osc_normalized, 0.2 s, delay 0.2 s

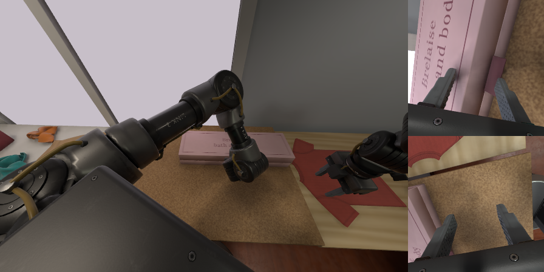R 498 -218 1012, 8 4 -100, -88 -47 -9, 59. L 531 100 881, 68 15 -72, -64 -34 -68, 58. Base. Head 30 47. Camera 120 39 1461, 59 34 -73, 50 -87 0

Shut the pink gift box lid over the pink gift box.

[0.004, 0.002, -0.002, 0.000, 0.000, 0.000, -0.80, -0.069, -0.012, 0.072, 0.000, 0.000, 0.000, -0.10, 0.000, 0.000, 0.000, 0.000, 0.000]
